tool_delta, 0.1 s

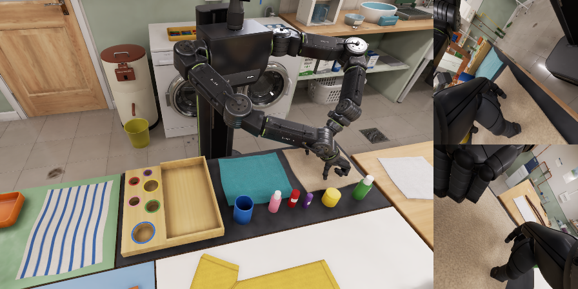R 450 695 571, 5 98 -20, 97 0 24, 36, tips 12 7 105, 13 73 105, 5 37 62, -8 33 56, -18 33 50. L 419 694 700, 5 98 -20, 97 0 23, 36, tips 12 -6 105, 12 -73 105, 5 -36 62, -8 -34 56, -18 -33 50. Base. Camera 715, 1 69 73, 100 -2 0

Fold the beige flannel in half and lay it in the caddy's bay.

R501500508500500500501t500500500i500500500m501500500r500500500l500499500 L502499508500499499501t500500500i500500500m500499500r500500501l500500500 B500500500
